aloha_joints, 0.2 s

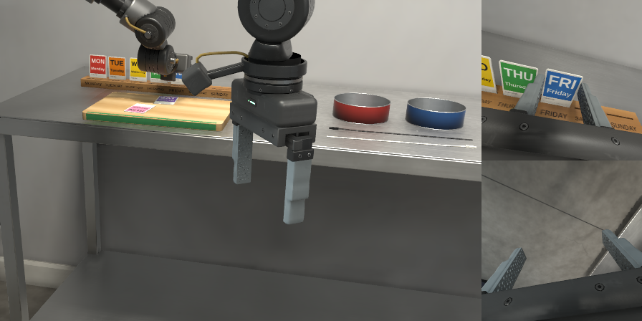R joints -44 130 22 113 -53 15 141, 448 -452 134, 0 0 -100, 0 100 0, 110. L joints 85 28 -127 61 -57 -60 5, 724 524 73, 58 76 -28, 80 -60 1, 49. Torso joints 749. Base. Camera 124 -1000 400, 44 83 -34, 89 -45 4
[1.484, 0.489, -2.209, 1.070, -0.994, -1.050, 0.081, 0.44, -0.766, 2.271, 0.379, 1.979, -0.918, 0.254, 2.464, 1.00, 0.749, 0.000, 0.000, 0.000]

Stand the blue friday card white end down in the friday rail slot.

[1.483, 0.489, -2.212, 1.062, -0.978, -1.028, 0.067, 0.33, -0.766, 2.271, 0.379, 1.979, -0.918, 0.254, 2.463, 1.00, 0.749, 0.000, 0.000, 0.000]
